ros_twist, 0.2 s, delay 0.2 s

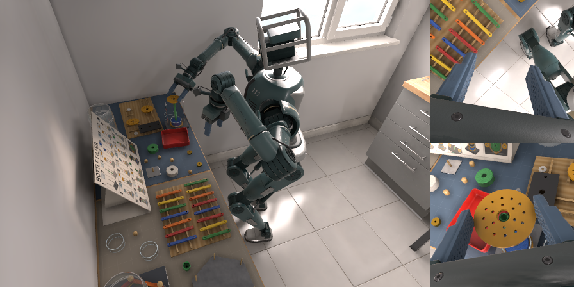R 510 -135 195, 55 61 -57, 74 -67 -1, 70. L 303 286 341, 13 -11 -99, -64 -77 0, 59. Base. Camera 307 1041 979, -1 -72 -69, -100 0 2

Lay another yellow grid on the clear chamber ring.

right_twist: {linear: {x: 0.000, y: 0.000, z: -0.136}, angular: {x: 0.00, y: 0.00, z: 0.00}}
right_gripper: {position: 0.067}
left_twist: {linear: {x: 0.000, y: 0.000, z: 0.000}, angular: {x: 0.00, y: 0.00, z: 0.00}}
left_gripper: {position: 0.059}
cmd_vel: {linear: {x: 0.000, y: 0.000}, angular: {z: 0.00}}
